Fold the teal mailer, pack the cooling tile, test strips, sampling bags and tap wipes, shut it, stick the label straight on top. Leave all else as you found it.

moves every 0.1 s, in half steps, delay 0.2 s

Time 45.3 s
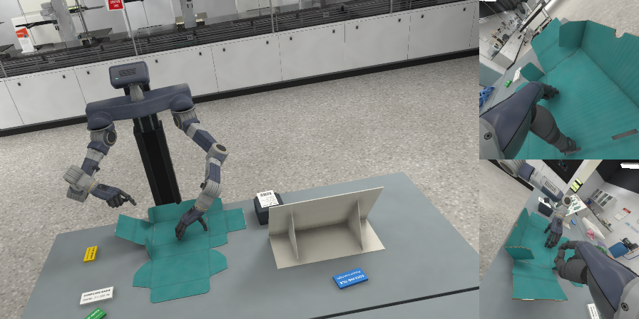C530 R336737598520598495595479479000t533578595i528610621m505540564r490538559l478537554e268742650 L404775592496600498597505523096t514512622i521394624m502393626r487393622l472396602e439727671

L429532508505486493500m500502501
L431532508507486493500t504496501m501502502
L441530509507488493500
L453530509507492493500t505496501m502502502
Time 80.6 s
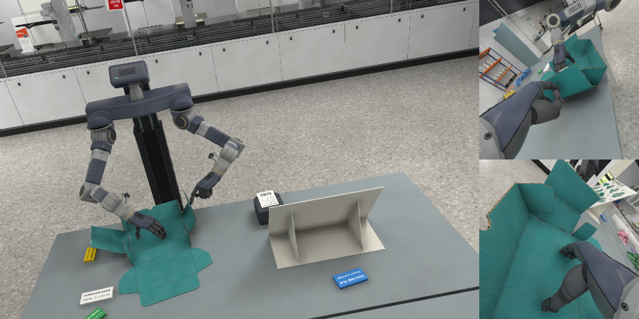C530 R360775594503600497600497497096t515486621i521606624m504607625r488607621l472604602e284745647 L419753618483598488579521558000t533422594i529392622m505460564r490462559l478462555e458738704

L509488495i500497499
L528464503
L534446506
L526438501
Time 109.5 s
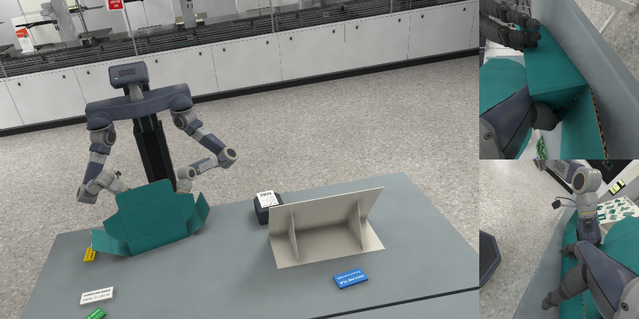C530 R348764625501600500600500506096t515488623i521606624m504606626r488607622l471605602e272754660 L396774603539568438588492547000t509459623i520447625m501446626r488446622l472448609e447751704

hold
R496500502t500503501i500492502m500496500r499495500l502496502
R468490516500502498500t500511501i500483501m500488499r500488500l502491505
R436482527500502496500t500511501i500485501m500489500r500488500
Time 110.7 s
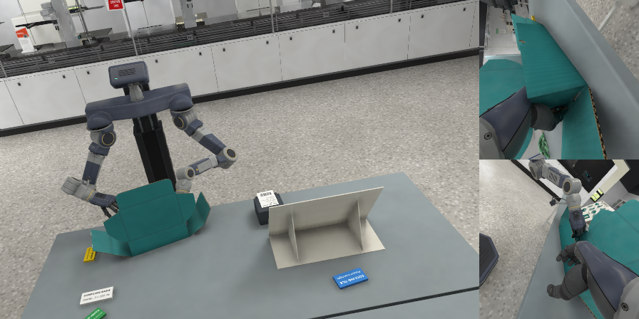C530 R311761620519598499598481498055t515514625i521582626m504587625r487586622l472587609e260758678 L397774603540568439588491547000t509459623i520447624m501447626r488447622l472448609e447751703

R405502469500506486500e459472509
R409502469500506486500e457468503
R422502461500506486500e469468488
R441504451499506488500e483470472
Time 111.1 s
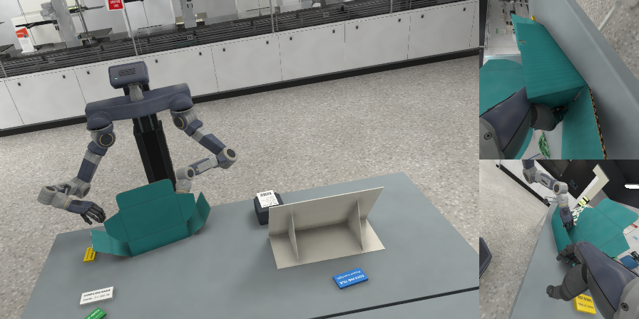C530 R290761613531595497595469494060t515509625i521584626m504585625r487586622l472587609e250752680 L397774603540568439588491547000t509459623i520447624m501447626r488447622l472448609e447751703

R476508435499502490500e494466451
R504510418499498492500
R523510410499498494500
R531510407500498496500
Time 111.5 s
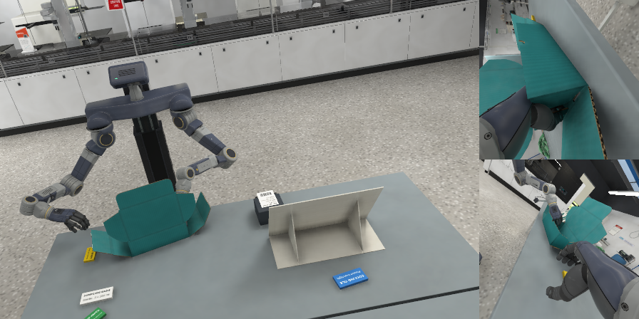C530 R280762600540591496591460492061t515509625i521584626m504585625r487585622l472587609e248744670 L397774603540568439588491547000t509459623i520448624m501447626r488447622l473448609e447751703

R530510415498498496500
R527510425498498496500
R521508440
R514504469
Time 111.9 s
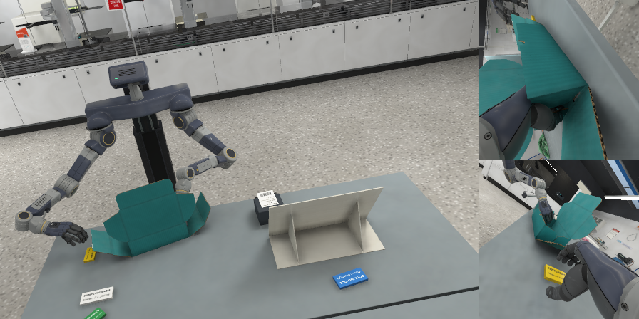C530 R285765581545589497589455494061t515509625i521584626m504585625r487585622l472587609e256732651 L397774603540568439588491547000t509459623i520448624m501447626r488447622l473448609e447751703

R505500493
hold
hold
R502500500500500500500
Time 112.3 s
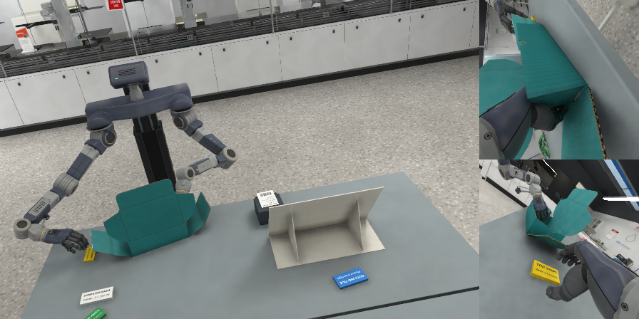C530 R287765575545589497589455494061t515509625i521584626m504585625r487585622l472587609e259728647 L397774603540568439588491547000t509459623i520448624m501447626r488447622l473448609e447751703

R504500500
R524500501500496498500
R548502502500492496500
R558496507500490496500
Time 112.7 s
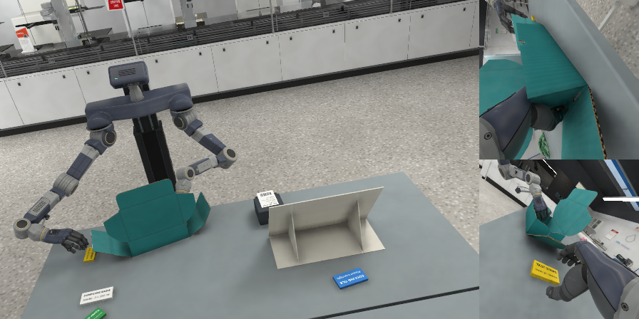C530 R289765575546589498589454495061t515509625i521584626m504585625r487585622l472587609e260729646 L397774603540568439588491547000t509459623i520448624m501447626r488447622l473448609e447751703

R555488515498490496500
R552480518499492494500e501522510
R550474518501494492500e499518510
R559468515501494490500e507516505
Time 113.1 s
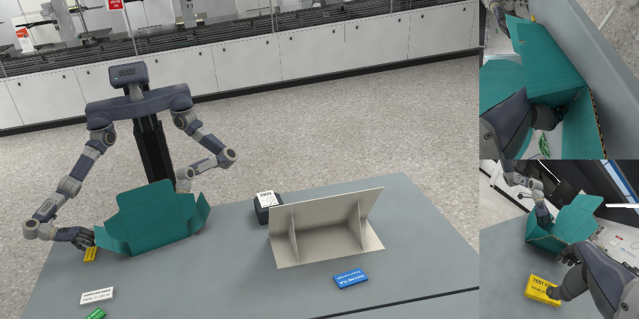C530 R301763577549587501587451502061t515509625i521584626m504585625r487585622l472587609e262733647 L397774603540568439588491547000t509459623i520448624m501447626r488447622l473448609e447751703

R569464514502492486500
R579468513502490482500
R587480516503488476500
R581492514503484476500
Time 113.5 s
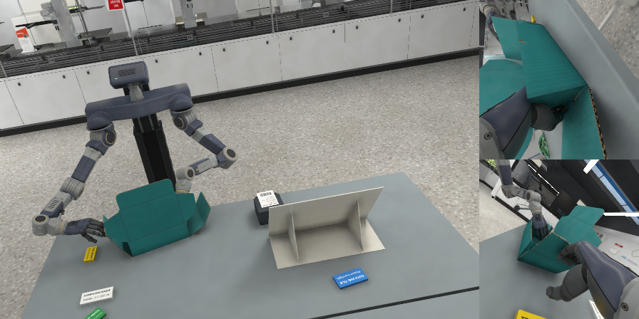C530 R316755581558581505581442506061t515509625i521584626m504585625r487585622l472587609e266737647 L397774603540568439588491547000t509459623i520448624m501447626r488447622l473448609e447751703

R567502510502482480500
R558512505502482484500
R556524507501482490500i500508500
R555530509500484502500i500511500
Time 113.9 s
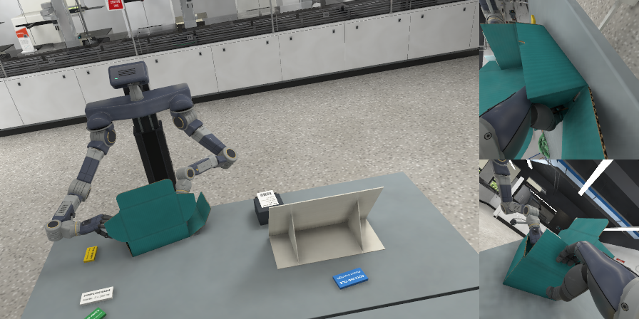C530 R330754583570570514569429515056t515509625i521576625m504583625r487585622l472587609e275736643 L397774603541568439587490548000t509460623i520448624m501448625r488448621l473449609e447751704

R543526507497490512500i500510500
R532526506493492521500i500508500
R522524505491492529500i500501500
R514522504490494533500i500497500e495490493
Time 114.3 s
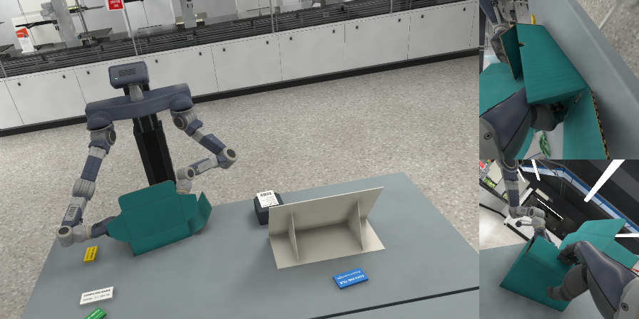C530 R340759584564574520571433523063t515509625i521589625m504585625r487585622l472587609e282733639 L397774603541568439587491548000t509460623i520448624m501448625r488448621l473449609e447751704

R508522501490498537500i500496500e484492500
R500524500487500539500
R494526497488500537500i500498500m500498501
R492526497488500537500m501497501
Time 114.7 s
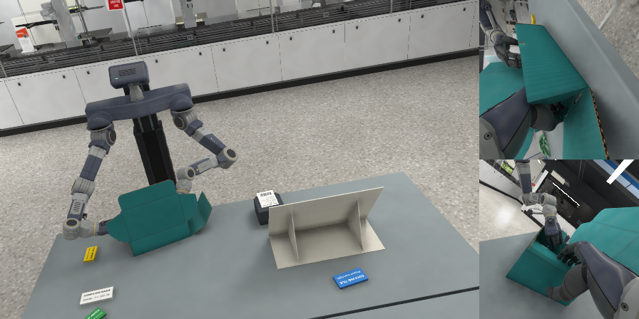C530 R341763585543589514584455530063t515508625i521586625m504587625r487585622l472587609e280732639 L397774603541568439587491548000t509460623i520448624m501448626r488448621l473449609e447751704

R490524497488502537500
R492518497491502525500i500498500
R494510497
hold
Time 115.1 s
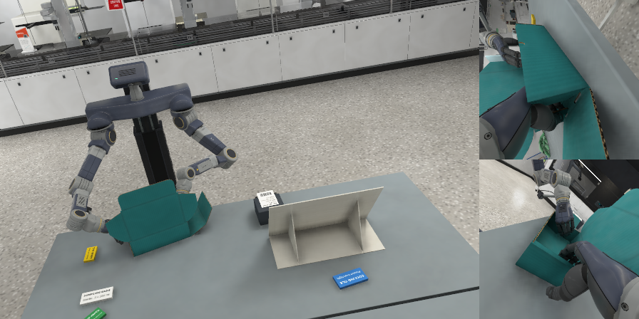C530 R339767584522597507592477532062t515508625i521585625m505586626r487586622l472587609e279730639 L397774603541568439587491548000t509460623i520448624m501448626r488448621l473449609e447751704

Rm499498500
R496506498500500504500t500501500r500498500l500498500
R518506502497500512500t500503499m500499499r500495500l500496500
R541508507493498521500t500503500l500496500
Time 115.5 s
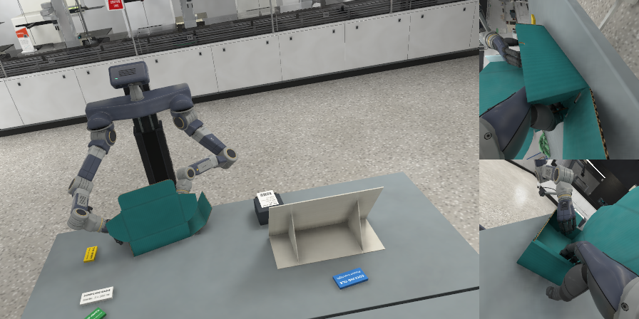C530 R339768584521598507592478532062t515509625i521585625m504585626r487585622l472587609e279730638 L397774603541568439587491548000t509460623i520448624m501448626r488448621l473449609e447751704

R534506506493498521500t500504500r500499500l500496500
R512504499494500513500t500505500m500501500r500502500l500496500
R498504496495500509500r500502500l500496500
R495506495497500508500t500504500l500496500
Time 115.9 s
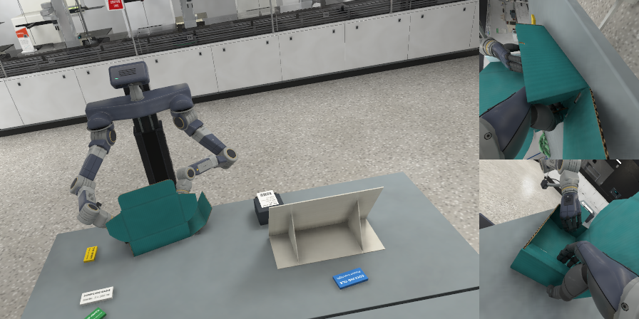C530 R345769585508600503594492534056t515513625i521584625m504585625r488583622l472581609e282729637 L397774603540568439587491548000t509460623i520448624m501448626r488448621l473449609e447751704

R495504495497500508500t500504500l500496500
R496504496497500510500l500496500
R496504496t499504500l500496500
R495504495l500496500
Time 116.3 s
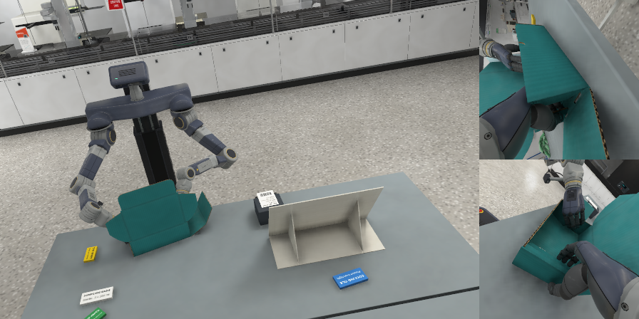C530 R344770584501600500594499534052t516518624i521585625m504586625r488584622l472576609e283728636 L397774603541568439587491548000t509460623i520448624m501448626r488448621l473449609e447751704

R493506495t500503500l500496500
R493506495t500503500l500501500
R492504497t500503500
R492504497t500503500
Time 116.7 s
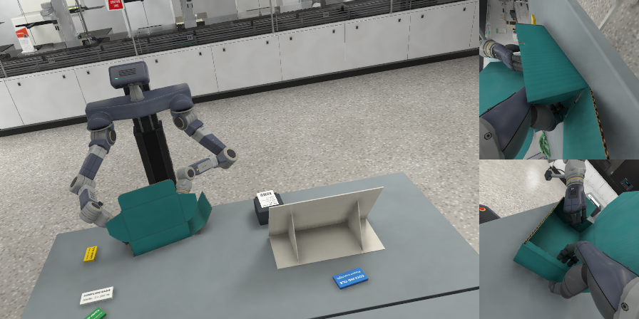C530 R343771583500600500594500534049t515521624i521585625m504586625r488584622l473574609e283727636 L397774603540568439587491548000t509460623i520448624m501448626r488448621l473449609e447751704

R492504497t500503500
R492504497t500503500l500500499
R494506497t500503500l500500499
R494506497t500503500l500499500
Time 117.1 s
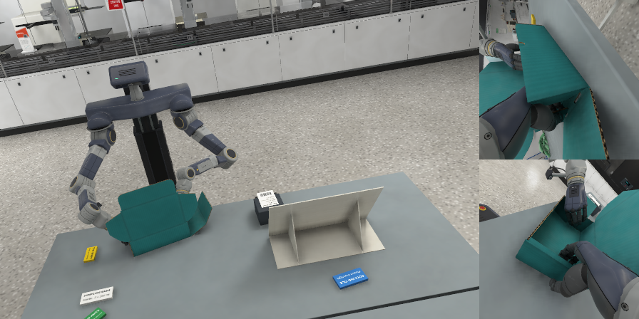C530 R341771583500600500594500534045t515525624i521585625m504586625r488584622l473577609e282728636 L397774603540568439587491548000t509460623i520448624m501448626r488448621l473449609e447751704

Rt500503500l500499501
Rt500503500
Rt500503500l500499500
Rt500503500l499500500
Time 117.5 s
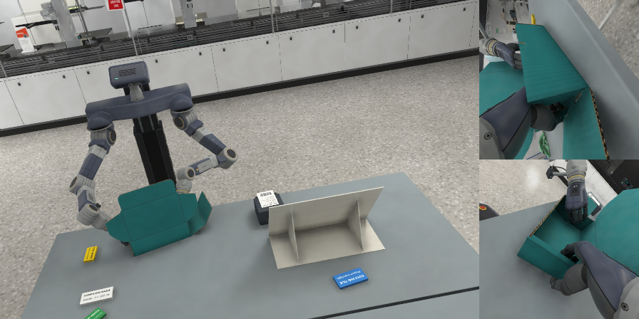C530 R340772582500600500594500534041t515530624i521585625m504586625r488584622l473578609e282728636 L397774603540568439587491548000t509460623i520448624m501448626r488448621l473449609e447751704

Rt500503500
hold
Rt500502500
hold
Rt499502500
Rt499502500
Rt500502500
Rt500503500
hold
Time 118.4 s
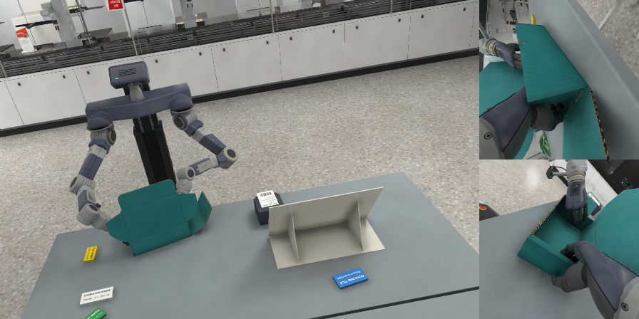C530 R340772582500600500594500534035t515535624i521585625m504586625r488584622l472578609e282728636 L397774603540568439587491548000t509460623i520448624m501448626r488448621l473449609e447751704

Rt500502500i500497500m500497500r500498500l500497500
Ri500488501m499489501r500487500l499486500
Rm499490502r498486499
Rt500503499m500484496r498483497
Rt500505499m500483495r499483495l501495500
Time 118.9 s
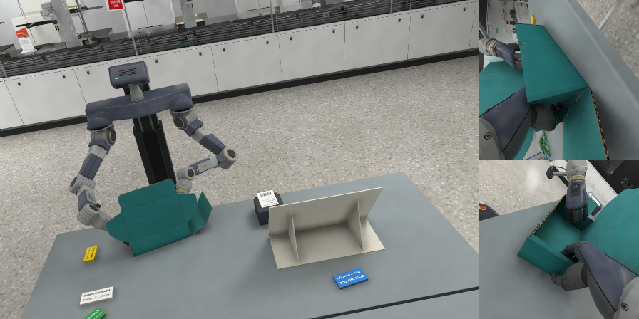C530 R340772582500600500594500534025t515536625i521575626m504577626r487574622l471570610e282728636 L397774603540568439587491548000t509460623i520448624m501448626r488448621l473449609e447751704

Rm501484494r500484494l501498500
Rt500501500m501486495r502485494l500497500
Rm501486494r503485493
Rm500487493r504486492
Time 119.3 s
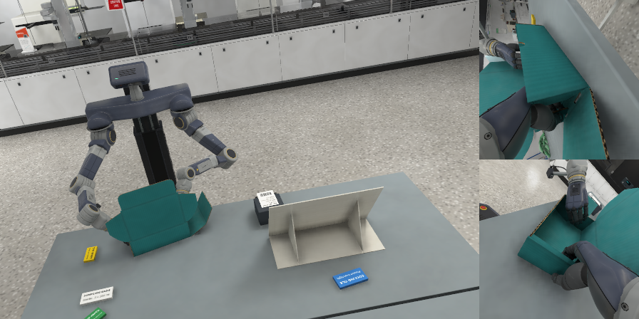C530 R340772582500600500594500534014t515537625i521573626m504559620r485559617l472565610e282728636 L397774603540568439587491548000t509460623i520448624m501448626r488448621l473449609e447751704

hold
R494498497m501488495r503488495
hold
Rt500505499r501489496
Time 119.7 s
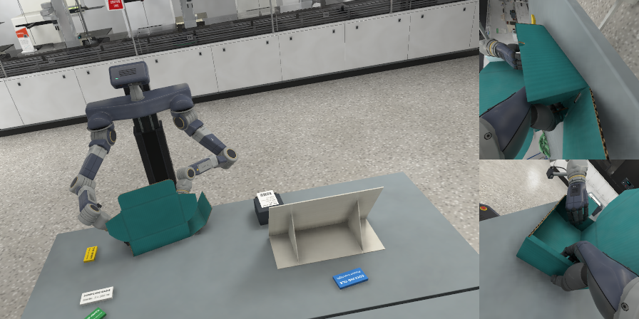C530 R341772583500600501594500535015t515533626i521573626m504553619r489553615l471563610e283728636 L397774603540568439587491548000t509460623i520448624m501448626r488448621l473449609e447751704

Rt499506498r500487493 Lt510463481i500517492m504512494
R496500496t499507498r501486491 Lt505482494i500508497m502505498r500502499
R500500496 Lt500501500i501500500m499500500r500499500
Lt501501500i501498500m497498500r500498500l500498500
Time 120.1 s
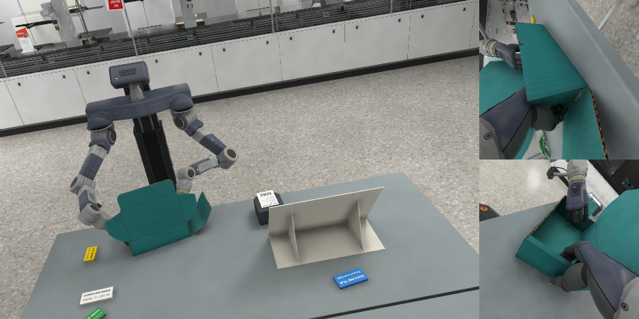C530 R341772583500600500594500535016t515530626i521573626m506550619r486550615l471563610e283728636 L397774603540568439588491548000t508461623i519448624m504448626r488448621l473449609e447751704

Lt501502499i500496500m499497499r500497500l500496500
R496498498 Lt501502499i500495500m499496499r500496500l500495500
Lt504508500i500488501m499491500r500489501l501491500
Lt506515501i501479502m499486501r499485501l499484501
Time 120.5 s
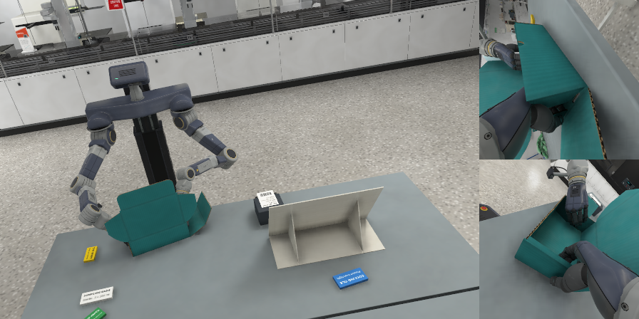C530 R342772583500600501594500535017t515529626i521573626m506549618r486549615l471563610e283728636 L397775603540569440587490548003t508464623i520447623m502445625r488445621l473446609e447751703

Lt507516501i502477502m501490500r500489500
L502508500t507512500i502477502m501493500r500494500l499491500
L500496500t506508500i503479502l500496500
L500472504501498506500i503483502m502499500
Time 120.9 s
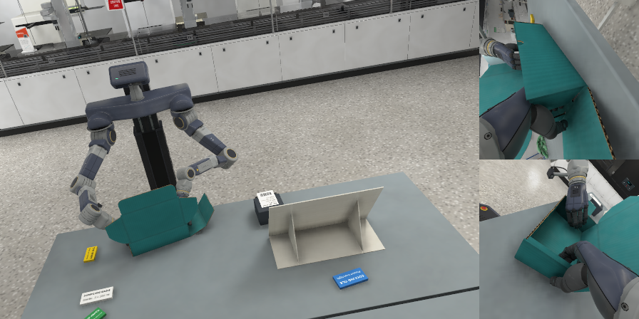C530 R341772583500600500594500535017t515529626i521573626m506549618r487548614l471563610e283728636 L398774603541569440587490548032t515479624i520433623m502432625r487431621l472430609e447751703

L497446510510496517500t500500501i501496502
Rr502494496 L497434512516494522500t497498501i499509501
Rm499493496r502493496 L495440511517494524500t498488499i499505500m501503499
Rt497509498m499492495r502493496 L495450509519494524500t500473493i499511498m501507498
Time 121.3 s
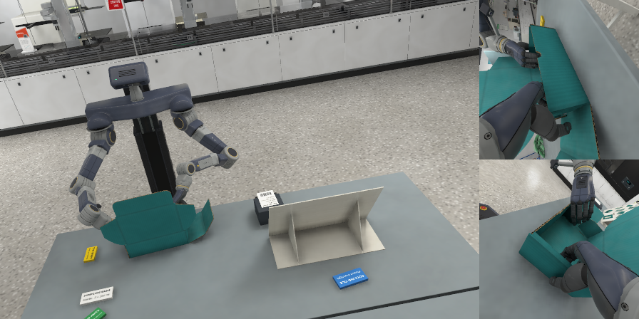C530 R341772582500600500594500534016t517529626i521573626m506548617r488543611l471563610e282728636 L397765604534577447587496550041t517482625i522422626m504431625r487431622l473428610e449747699

L493458505519494524500t503460485i499518495m501513496r500503500l500503500
Rm499494496r500497497 L491460505519494524500t503467487i499516496m500511497
Rt498514497m499497498r500501500 L487462505519494526500t500512503i500498501m499493502r500499500l500499500
L485464504517494526500t500518505i501492504m499489503
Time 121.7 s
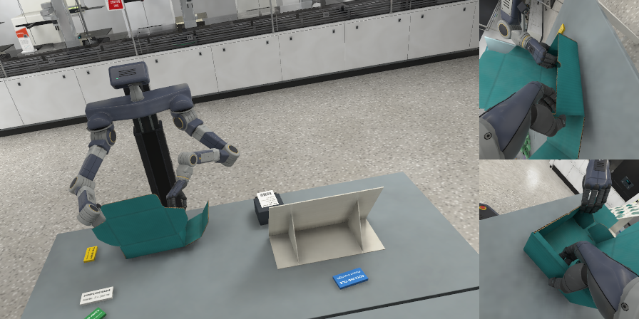C530 R340772582500600500594500534018t516525627i521573626m505543615r490537608l471563610e282728637 L396755606521589461584504554007t515461620i520438622m505441623r487432622l472430610e451741694

Rr499505503 L487464505517494526500t500519504i501491503m500489502
Rm498495497r498507505 L496474504514496518500t501511502i500497501m500496501
Rr498508505 L500490502t500501500i500500499m501500500
R500500502m498494496r500502501 Lt500495500m500501500
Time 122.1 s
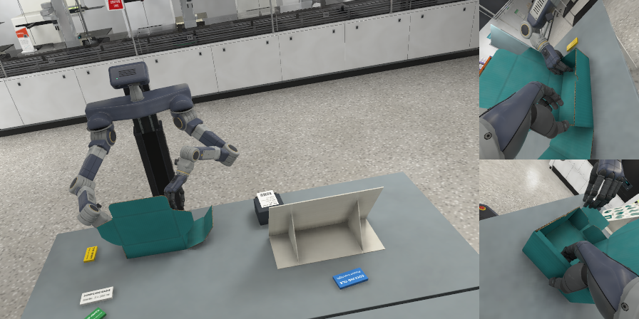C530 R341772582500600500594500534018t516526626i522573626m506545617r489543611l471563610e282728637 L393748607506596473581511558037t515481625i521430626m504429625r487430622l472428610e450738690

Rr501498498 Lt500494499i500501500
Rm498494495r501496497
hold
hold
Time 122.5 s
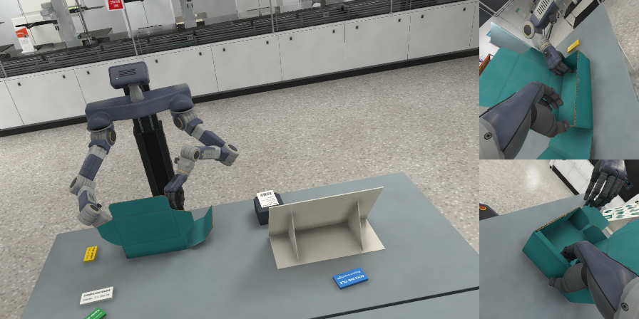C530 R341772582500600500594500534018t516526626i522573626m506545617r489544611l471563610e282728637 L393748607506596474580511558031t515476625i521431626m504430626r487430622l472428610e450738690

L499496506e506494503
L499494508
L499496506
hold
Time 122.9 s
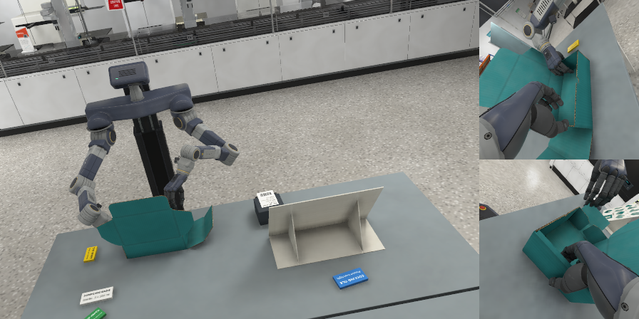C530 R341772582500600500594500534018t516527626i522574626m506545617r489543611l471563610e282728637 L393748608506596473580511558030t515476624i521431626m504430626r487430622l472428610e451737690

hold
L464498498497486508500t500495500i500506500m500506500r500505500l500505500
L428496494496472516500
L414496492496468518500t500495500i500506500m500506500r500505500l500505500
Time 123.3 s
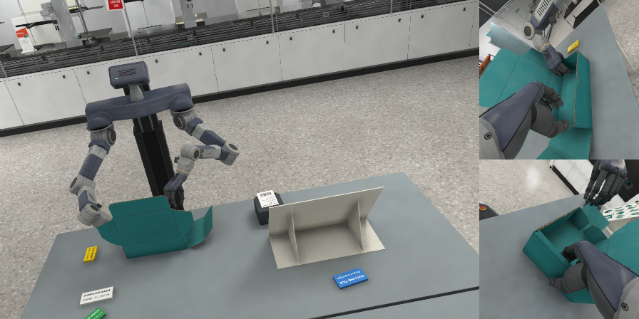C530 R341772582500600500594500534018t516527626i522574626m506545617r489543611l471563610e282728637 L390747608505596473577514562028t515475624i521432626m504432626r487431622l472429610e450738690

L416496492494468517500t500495500i500506500m500506500r500506500l500506500
L416498494494470519500i500506500m500506500r500506500l500506500
L416498494494470519500t500496500i500506500m500506500r500506500l500506500
L416496492494468517500t499495500i500507500m500506500r500506500l500506500e444512465
